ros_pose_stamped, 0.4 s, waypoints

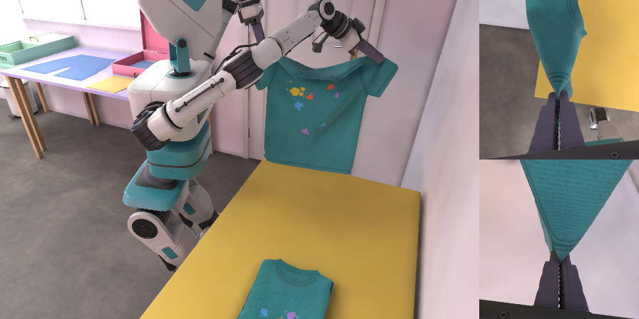R 697 93 488, 77 31 -56, -16 94 29, 3. L 337 99 481, 30 -1 -95, -1 -100 0, 4. Base. Camera 434 -1054 811, -14 83 -54, 99 15 -1
right_pose: {position: {x: 0.6967, y: 0.0933, z: 0.4881}, orientation: {x: -0.008, y: 0.882, z: 0.170, w: 0.438}}
right_gripper: {position: 0.0028}
left_pose: {position: {x: 0.3367, y: 0.0995, z: 0.4807}, orientation: {x: 0.988, y: -0.006, z: 0.153, w: 0.002}}
left_gripper: {position: 0.0039}
base: {forward: 0.0000, left: 0.0000, turn_left: 0.000}

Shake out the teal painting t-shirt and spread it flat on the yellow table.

right_pose: {position: {x: 0.7015, y: 0.0940, z: 0.4878}, orientation: {x: -0.001, y: 0.880, z: 0.177, w: 0.442}}
right_gripper: {position: 0.0052}
left_pose: {position: {x: 0.3442, y: 0.1097, z: 0.4787}, orientation: {x: 0.988, y: -0.015, z: 0.153, w: 0.003}}
left_gripper: {position: 0.0063}
base: {forward: 0.0000, left: -0.0001, turn_left: 0.000}
